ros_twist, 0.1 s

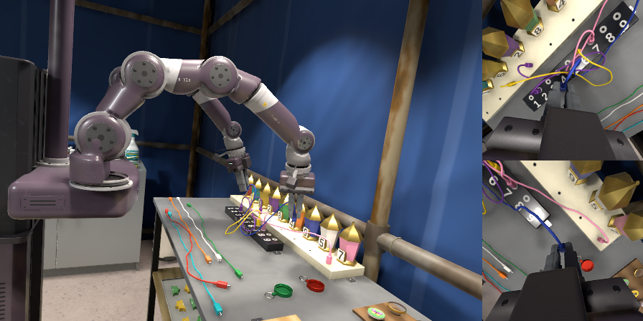R 579 -209 983, 18 15 -97, 84 -54 8, 11. L 545 86 984, 32 -10 -94, -79 -58 -20, 11. Base. Camera 81 -902 1223, 40 91 -12, 91 -39 12

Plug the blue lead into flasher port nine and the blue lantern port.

right_twist: {linear: {x: 0.095, y: 0.093, z: 0.022}, angular: {x: 0.72, y: -0.31, z: -0.13}}
right_gripper: {position: 0.000}
left_twist: {linear: {x: 0.040, y: -0.239, z: 0.011}, angular: {x: -0.71, y: -0.19, z: 0.17}}
left_gripper: {position: 0.000}
cmd_vel: {linear: {x: 0.000, y: 0.000}, angular: {z: 0.00}}
